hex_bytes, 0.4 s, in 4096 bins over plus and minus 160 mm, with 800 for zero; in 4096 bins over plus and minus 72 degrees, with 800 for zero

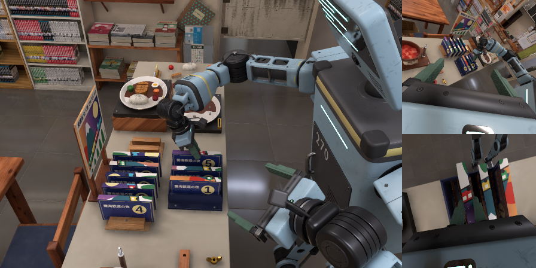R 2 837 892, 43 90 -2, -4 0 -100, 20. L 111 499 424, -51 42 75, 63 -41 66, 110. Base. Camera 977, 1 64 77, 100 -2 0

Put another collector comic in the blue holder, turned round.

7FA7FF80F800800800FED800800800800800800000800800800
